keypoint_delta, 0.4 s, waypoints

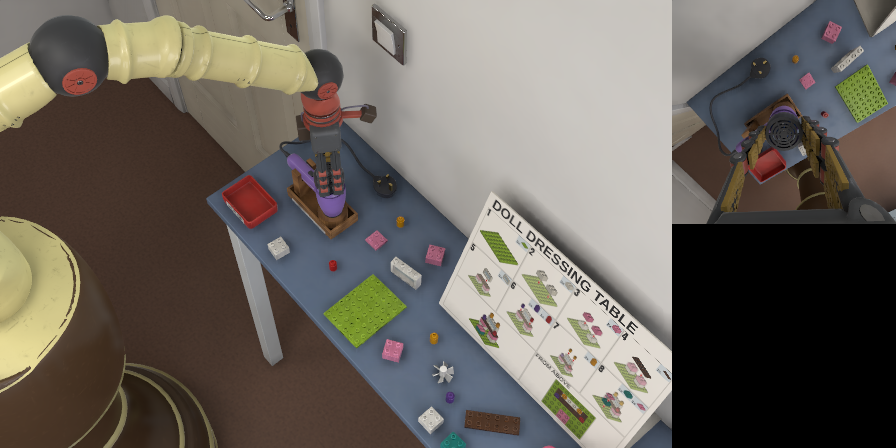R -87 1431 1013, 0 100 -1, 12 -1 -99, 56. Base. Camera 2392, -4 85 53, 100 5 0

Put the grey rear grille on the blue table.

R494493489506500492496500509 B500500500
